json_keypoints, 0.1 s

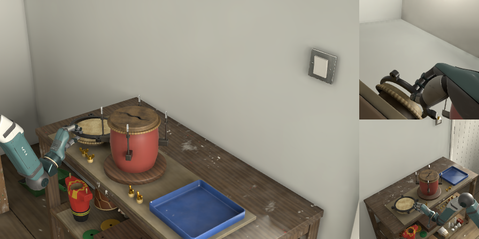R 634 218 68, 92 32 -21, 20 8 98, 6, tips 16 34 124, 23 55 126, 6 55 125. Base. Camera -134 -1314 1029, 56 68 -47, 78 -62 2
{"arm": {"points": [523.4, 180.1, 94.1, 631.8, 216.8, 55.5, 637.0, 219.1, 81.4], "thumb": [16.0, 33.6, 123.7], "index": [22.9, 55.5, 125.6], "middle": [5.8, 54.7, 125.0]}, "base": [0.0, 0.0, 0.000]}

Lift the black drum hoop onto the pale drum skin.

{"arm": {"points": [523.4, 179.7, 94.2, 632.4, 216.8, 58.7, 636.3, 218.4, 78.2], "thumb": [16.0, 32.6, 123.6], "index": [22.9, 56.5, 125.6], "middle": [5.8, 55.7, 125.0]}, "base": [-0.2, 0.0, 0.000]}
